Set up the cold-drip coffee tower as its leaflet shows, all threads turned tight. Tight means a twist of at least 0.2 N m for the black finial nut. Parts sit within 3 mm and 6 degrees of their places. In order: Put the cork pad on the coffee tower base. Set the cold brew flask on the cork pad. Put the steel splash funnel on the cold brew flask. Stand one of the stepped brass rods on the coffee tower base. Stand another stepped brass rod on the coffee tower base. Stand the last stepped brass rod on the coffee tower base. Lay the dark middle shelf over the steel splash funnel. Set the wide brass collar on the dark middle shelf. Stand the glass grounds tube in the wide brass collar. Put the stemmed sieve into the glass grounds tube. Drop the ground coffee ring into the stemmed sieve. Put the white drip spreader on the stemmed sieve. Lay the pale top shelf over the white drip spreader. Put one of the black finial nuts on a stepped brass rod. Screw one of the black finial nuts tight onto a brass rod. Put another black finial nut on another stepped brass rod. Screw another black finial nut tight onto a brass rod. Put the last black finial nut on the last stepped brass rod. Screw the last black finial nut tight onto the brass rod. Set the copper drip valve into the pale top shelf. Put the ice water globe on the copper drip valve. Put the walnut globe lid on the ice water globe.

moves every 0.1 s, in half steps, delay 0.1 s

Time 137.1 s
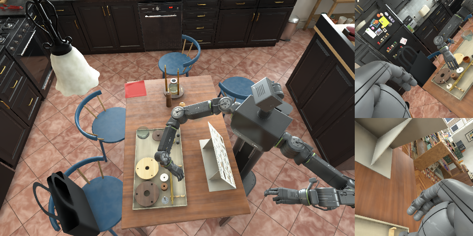C554 R502838377502598481593492464025t512520604i517558605m503558606r489559603l476560592e506779457 L610742318475597506594526478067t513501605i520421605m506421605r491466555l482467550e703746324

R482562500508466532500e504502452
R480562500508466532500e504496452
R480562502506466532500e504498454
R480556502506468528500
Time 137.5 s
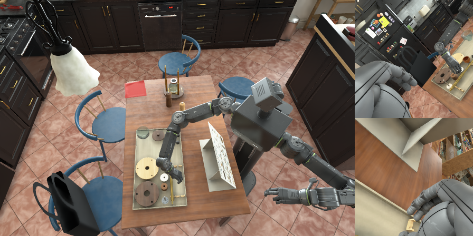C554 R498850377487598484598511484025t512520604i517558605m503558606r489559603l476560592e507780449 L610742318475597506594526478067t513501605i520421605m506421605r491466555l482467550e703746324

R482550502506472526500
R486538502504478520500
R490528502502484516500
R494516504
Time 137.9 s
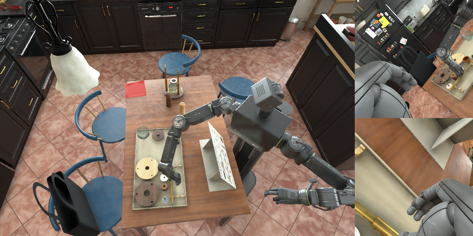C554 R495859377475595485597526503025t512520604i517558605m503558606r489559603l476560592e508781443 L610742318475597506594526478067t513501605i520421605m506421605r491466555l482467550e703746324

hold
R500500502500498502500
hold
hold
